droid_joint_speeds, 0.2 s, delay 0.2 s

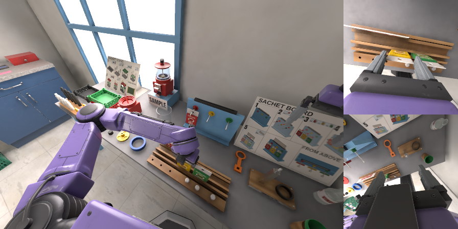R joints 156 52 48 97 82 126 -164, 451 -300 345, 0 0 -100, -46 -89 0, 94. L joints 90 34 92 129 45 109 45, 372 37 112, 21 -5 -98, -25 -97 0, 75. Torso joints 691. Base. Camera 129 25 607, 69 22 -69, 30 -95 0

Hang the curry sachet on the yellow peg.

[0.00, 0.00, 0.00, 0.00, 0.00, 0.00, 0.00, 0.00, 0.13, -0.01, 0.11, -0.02, 0.15, 0.11, -0.07, 0.29, 0.000, 0.000, 0.000, 0.00]
